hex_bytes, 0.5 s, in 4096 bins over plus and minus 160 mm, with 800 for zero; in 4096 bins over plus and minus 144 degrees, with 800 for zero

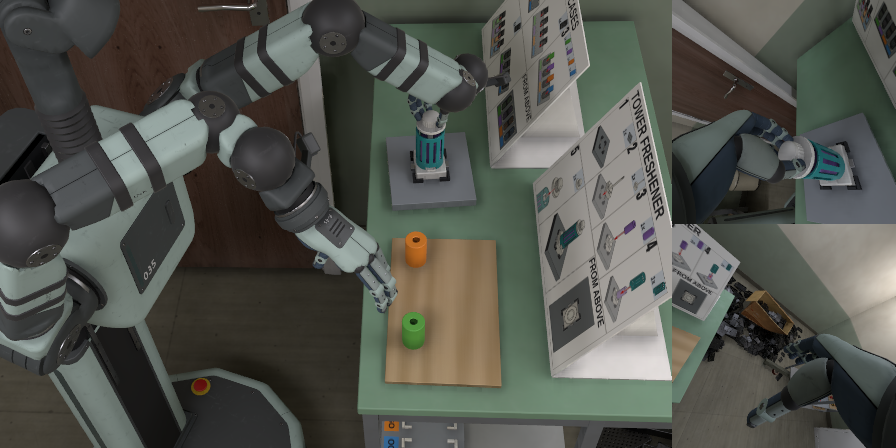R -36 877 624, 0 100 0, 87 0 -50, 81, tips 13 -10 103, 18 89 104, 3 90 105, -11 90 102. L 103 1148 1172, -2 100 0, 53 1 -85, 24, tips 13 -21 105, 17 -56 105, 3 -58 106, -11 -52 102. Base. Camera 2165, -5 78 63, 100 7 0

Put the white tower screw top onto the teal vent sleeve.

8008008008008008000008008008008008008008008008008008008008007F385E800800800E607FA7D37EE7FB81A7F380980A7F2800800800800800800
